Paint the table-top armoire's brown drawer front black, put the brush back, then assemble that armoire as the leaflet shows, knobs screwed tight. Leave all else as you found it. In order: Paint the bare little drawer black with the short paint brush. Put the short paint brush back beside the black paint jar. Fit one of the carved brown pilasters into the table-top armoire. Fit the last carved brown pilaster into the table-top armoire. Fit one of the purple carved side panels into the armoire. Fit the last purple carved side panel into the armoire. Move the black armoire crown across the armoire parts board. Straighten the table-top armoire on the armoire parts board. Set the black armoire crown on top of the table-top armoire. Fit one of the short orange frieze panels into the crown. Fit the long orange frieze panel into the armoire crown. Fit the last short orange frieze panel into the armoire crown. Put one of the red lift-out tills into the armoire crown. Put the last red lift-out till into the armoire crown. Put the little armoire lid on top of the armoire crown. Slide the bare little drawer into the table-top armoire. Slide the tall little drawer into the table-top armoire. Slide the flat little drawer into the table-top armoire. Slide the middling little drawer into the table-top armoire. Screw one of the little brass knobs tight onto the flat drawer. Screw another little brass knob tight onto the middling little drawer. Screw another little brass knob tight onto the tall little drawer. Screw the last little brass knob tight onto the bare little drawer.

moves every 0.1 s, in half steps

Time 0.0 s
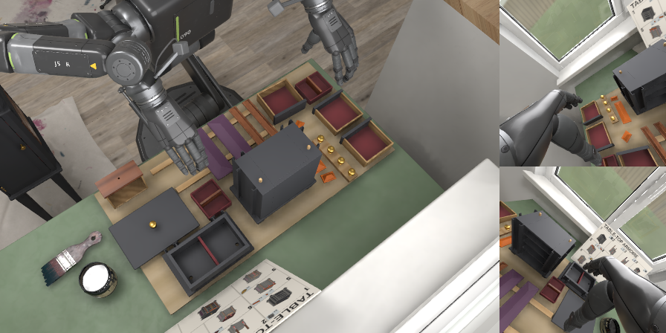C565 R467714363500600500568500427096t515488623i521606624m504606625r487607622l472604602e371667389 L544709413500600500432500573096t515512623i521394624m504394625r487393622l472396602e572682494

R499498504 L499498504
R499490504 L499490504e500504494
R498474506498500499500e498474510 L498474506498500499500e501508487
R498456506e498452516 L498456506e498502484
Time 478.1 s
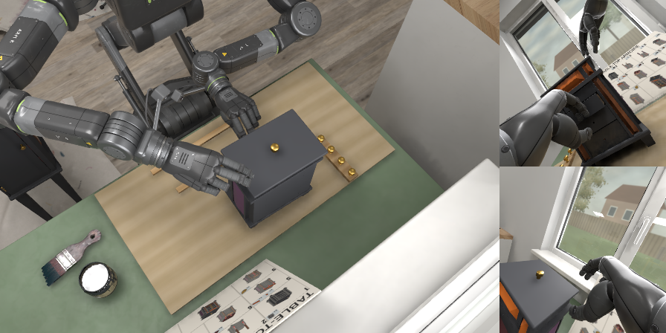C565 R493703340561579502571447454060t515509625i524584625m507584626r490540566l478539559e374688375 L501745381543562435466578552020t515471624i524436625m507436625r490460566l479461560e536737472

L523496467
L516496479e503488492
L509498492m499499501
hold
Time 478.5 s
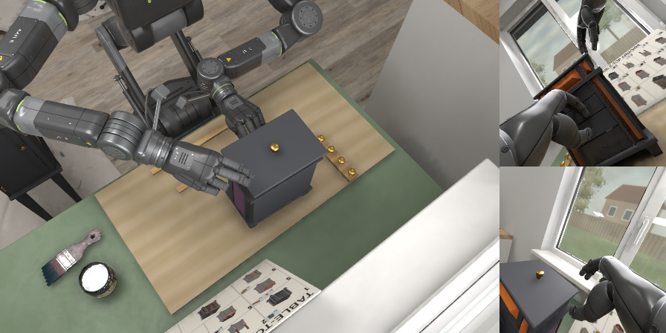C565 R493703341561579502571447454060t515509625i524584625m507584626r490540566l478539559e374688376 L503745376543562434466579552019t515471624i524436625m506437625r490460566l479461560e537735471

hold
hold
hold
L490492523t500504500i500496500m500493500
L480486543m500492500
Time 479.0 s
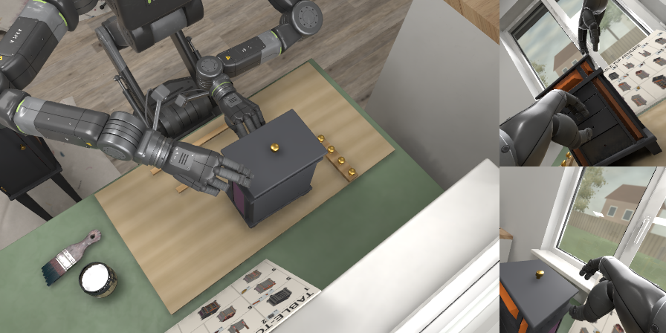C565 R493703340561579502571447453060t515509625i524584625m507584626r490540566l478539559e374688375 L502744379543562434466579552024t515472624i524434625m506433625r490460566l479461560e537736471

L495486556506502502500m500496500
L524492561515504504500e542490537
L563502563524508508500e570474560
L591510562533510510500m500501500e586460585
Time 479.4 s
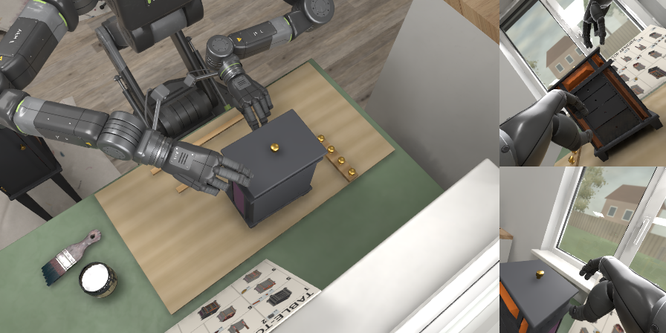C565 R493703340561579502571447454060t515509625i524584625m507584626r490540566l478539559e374688375 L509744391538571441466570563028t515475624i524432625m506431625r490460566l479461560e545734479

L610518554540514513500e589444601
L615522540545518517500e579430598
L619524518547520518500e565422582
L619526495548522519500
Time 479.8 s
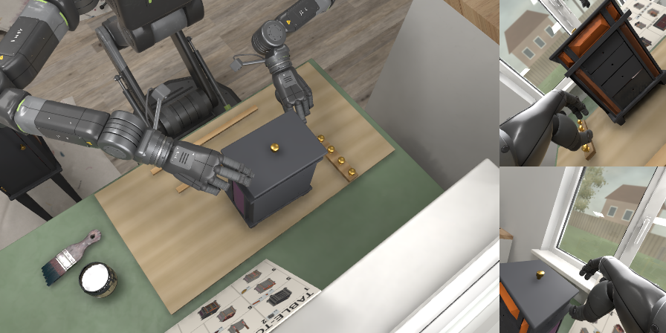C565 R493703341561579502571447454060t515509625i524584625m507584626r490540566l478539559e374688375 L533750398523590464469542585028t515475624i524432625m506431625r490460566l479461560e562721499

L619524470545522520500
L612520449541522519500
L600514435532520517500
L590508428526518515500
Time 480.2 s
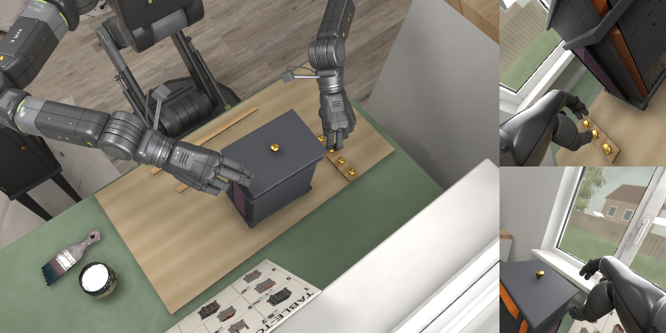C565 R493703340561580502571447453060t515509625i524584625m507584626r490540566l478539559e373688375 L555755388507599488480513597028t515475624i524432625m506431625r490460566l479461560e565708496

L579508429522516511500
L571510433518512509500
L553516447512510507500
L533522467
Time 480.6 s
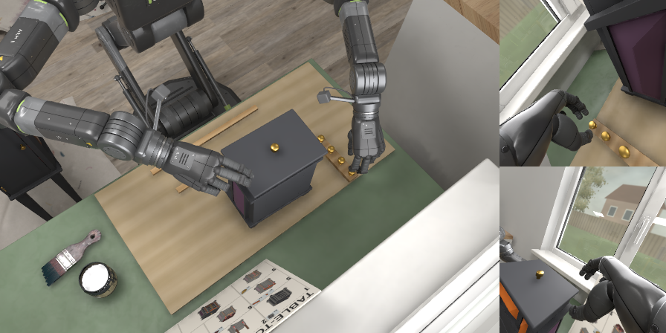C565 R493703340561579502571447453060t515509625i524584625m507584626r490540566l478539559e373688376 L569757375500600499488501599028t515475624i524432625m506431625r490460566l479461560e558706479

L517522485503502500500
hold
L499502502
hold
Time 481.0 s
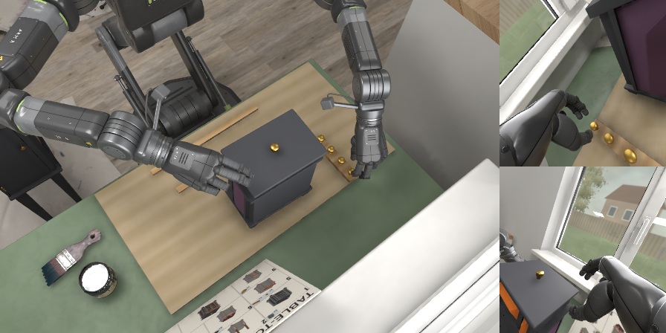C565 R493703341561579502571447454060t515509625i524584625m507584626r490540566l478539559e373688376 L570760374500600500488500599028t515475624i524432625m506431625r490460566l479461560e555707475

hold
hold
L499522502
L498542503
L499548504
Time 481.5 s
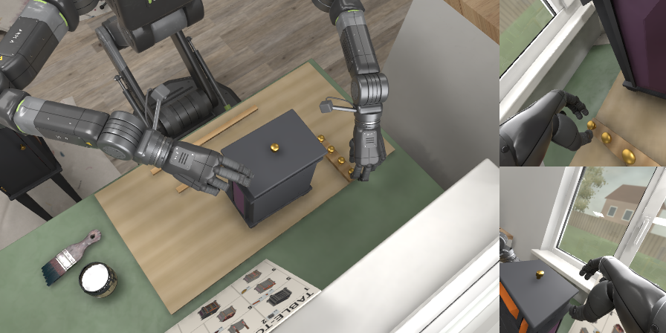C565 R493703340561579502571447453060t515509625i524584625m507584626r490540566l478539559e373688376 L570764374500600500488500599028t515475624i524432625m506431625r490460566l479461560e554709474

L500536503e494512495
L500522503e495506496
Le497502498
hold
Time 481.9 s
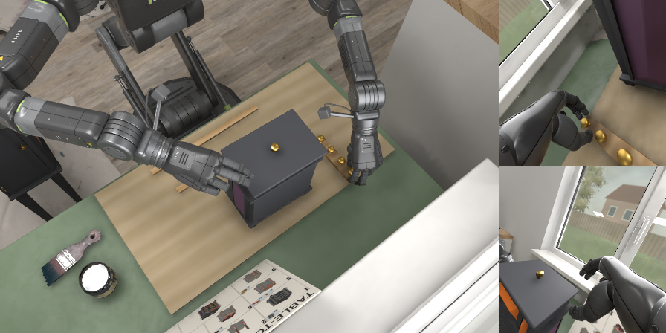C565 R493703340561579502571447454060t515509625i524584625m507584626r490540566l478539559e373688376 L570770374500600500488500599028t515475624i524432625m506431625r490460566l479461560e553711474

hold
hold
Lt500495500i500505500m500505500
hold
Lt500495500i500505500m500505500
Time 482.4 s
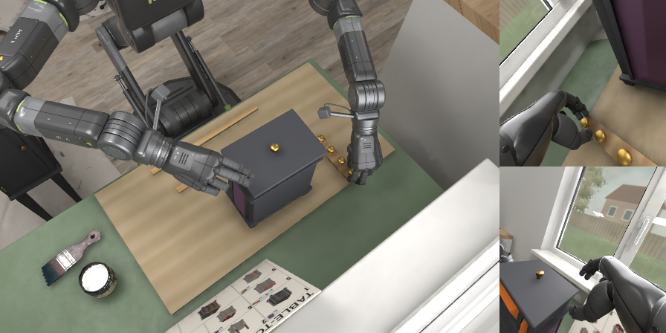C565 R493703340561579502571447453060t515509625i524584625m507584626r490540566l478539559e373688376 L570770374500600500488500599021t515471624i524435626m506435625r490460566l479461560e553711474

Lt500496500i500506500m500505500
Lt500496500i500505500m500505500
Lt500496500i500506500m500505500
Lt500501500i500501500m500503500
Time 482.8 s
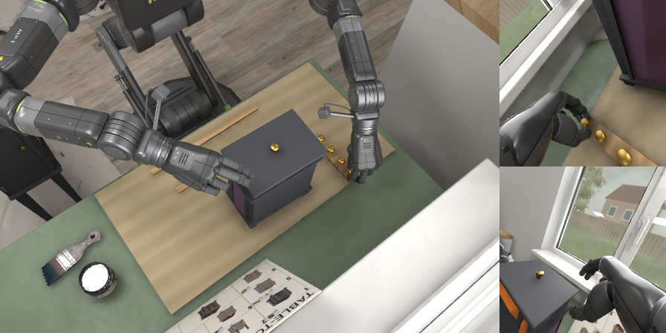C565 R493703340561579502571447454060t515509625i524584625m507584626r490540566l478539559e373688376 L570770374500600500488500599013t515468625i524440626m506440626r490460566l479461560e553711474

Lt501494499i499503499m500502499l500500499
Lt501488496i499505497m500504497r500500497l501500497
Lt502484495i499507497m500506497
Lm500506497
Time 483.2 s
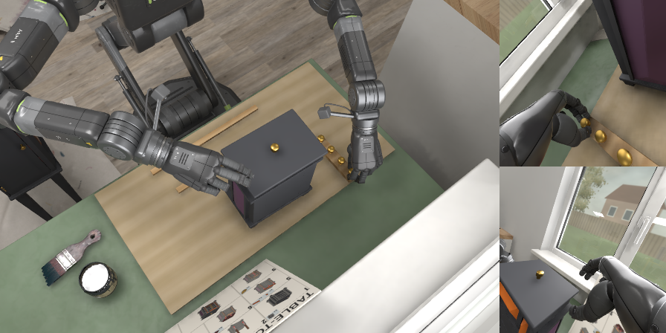C565 R493703340561579502571447454060t515509625i524584625m507584626r490540566l478539559e373688376 L570770374500600500488500599011t515467624i524441625m506440625r490460563l479461558e553711474

Li498508498m500507497r500500497l501499497
hold
Lr500500497
Lr500499497l500500498
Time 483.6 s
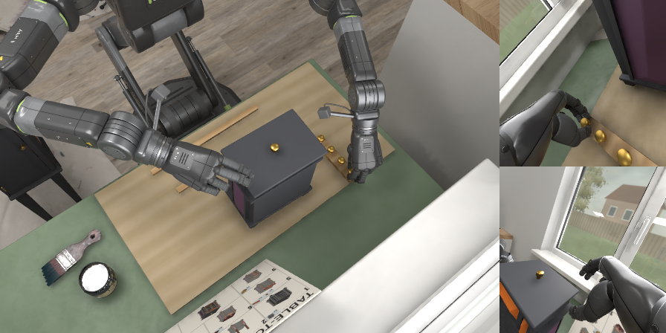C565 R493703340561579502571447454060t515509625i524584625m507584626r490540566l478539559e373688376 L570770374500600500488500599011t515467624i524441626m506440625r490460561l479460555e553711474

hold
Lr500499497l500500498
L499494502
L499474502
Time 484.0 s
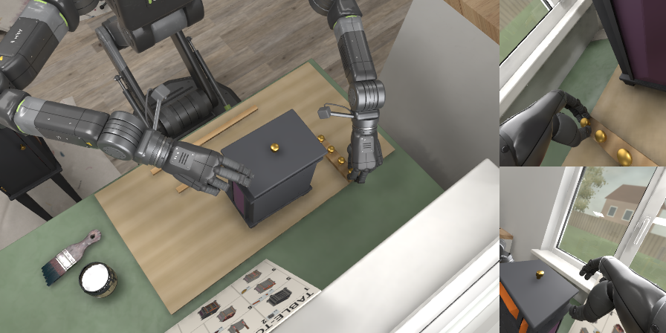C565 R493703340561579502571447454060t515509625i524584625m507584626r490540566l478539559e373688376 L570770374500600500488500599011t515467624i524441626m506440625r490459558l479460553e553711474

L498452503498502499500r500499499l500499499
L493440510494504495500
L482438517490508487500
L468442529483514477500r500499499l500499499
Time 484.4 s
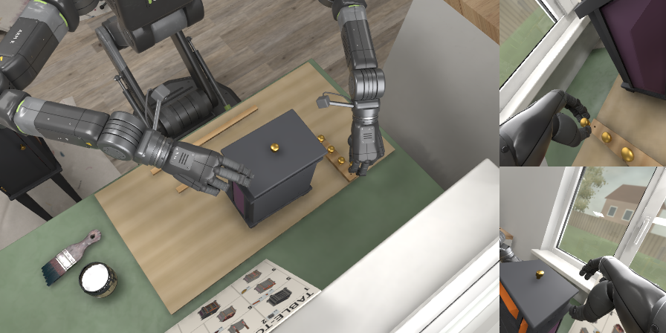C565 R493703340561579502571447454060t515509625i524584625m507584626r490540566l478539559e373688376 L568759375505600496491504599011t515467624i524441626m506440625r490458557l478459552e558707479

L454450540475520466500
L441460551470524460500
L433468555468524456500
L425476556467524455500
